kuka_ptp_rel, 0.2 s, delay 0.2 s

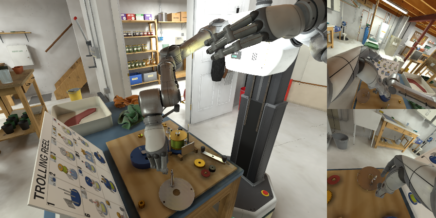R joints 75 7 -81 57 87 -39 4, 684 200 95, -16 7 -98, 50 87 -2, 11, tips 16 31 122, 18 70 124, 7 47 80, -11 43 72. L joints 20 54 20 127 -110 72 -108, 538 255 468, 34 -78 -52, -94 -34 -11, 104, tips 9 10 133, 25 -112 135, 6 -113 135, -11 -113 131. Torso joints 804. Base. Camera 852 558 498, -39 -82 -43, -89 44 -4

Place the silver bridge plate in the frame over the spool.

R: PTP_REL {A1 -1.35, A2 -2.64, A3 0.21, A4 -3.71, A5 0.02, A6 0.65, A7 -2.06}
R: GRIP(9.2)
R: SET_thumb({thumb_x 0.0, thumb_y 2.1, thumb_z 0.1})
R: SET_index({index_x 0.0, index_y -2.8, index_z 0.0})
L: PTP_REL {A1 0.05, A2 0.00, A3 -0.05, A4 0.04, A5 -0.05, A6 0.03, A7 0.07}
